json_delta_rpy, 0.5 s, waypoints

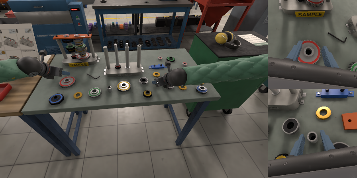R 725 -213 28, 67 23 -71, 33 -94 1, 44. L 791 357 87, 66 -24 -71, -34 -94 0, 55. Base. Head -6 45. Camera 142 -7 576, 69 -7 -72, -10 -100 0

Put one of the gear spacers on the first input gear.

{"right": {"position": {"x": 0.2, "y": -0.6, "z": 0.2}, "rotation": {"roll": 0.2, "pitch": 0.1, "yaw": 0.0}, "grip": 0.00}, "left": {"position": {"x": 0.1, "y": -0.1, "z": 0.0}}}
